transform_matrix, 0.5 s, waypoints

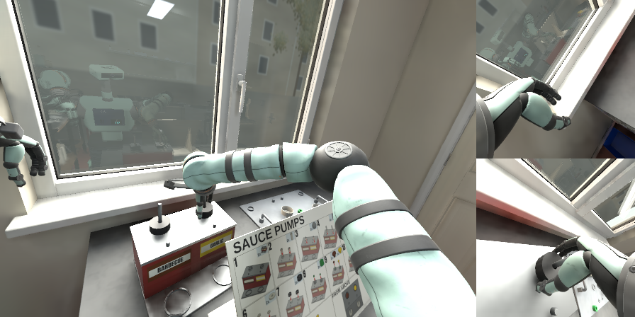R 647 -252 155, 0 0 -100, 77 -64 0, 61, tips 13 3 105, 20 76 106, 5 76 106. L 719 124 296, 0 0 -100, -96 28 0, 34, tips 13 -16 105, 20 -62 105, 5 -63 105. Base. Head -32 10. Camera 190 -50 517, 78 -53 -34, -52 -85 11
right matrix: 0.637 0.771 -0.002 0.647 0.771 -0.637 -0.004 -0.252 -0.005 0.000 -1.000 0.155; gripper: 0.061; thumb: 0.013 0.003 0.105; index: 0.020 0.076 0.106; middle: 0.005 0.076 0.106
left matrix: -0.282 -0.959 0.002 0.719 -0.959 0.282 -0.001 0.124 0.001 -0.002 -1.000 0.296; gripper: 0.034; thumb: 0.013 -0.016 0.105; index: 0.020 -0.062 0.105; middle: 0.005 -0.063 0.105
base: 0.000 0.000 0.000
head: -0.563 0.174

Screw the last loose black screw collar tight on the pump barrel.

right matrix: -0.398 0.917 -0.001 0.648 0.917 0.398 -0.004 -0.252 -0.004 -0.003 -1.000 0.155; gripper: 0.052; thumb: 0.013 0.007 0.105; index: 0.020 0.072 0.106; middle: 0.005 0.071 0.106
left matrix: -0.295 -0.956 0.003 0.719 -0.956 0.295 0.006 0.125 -0.006 -0.001 -1.000 0.296; index: 0.020 -0.062 0.106; middle: 0.005 -0.062 0.105
head: -0.562 0.175
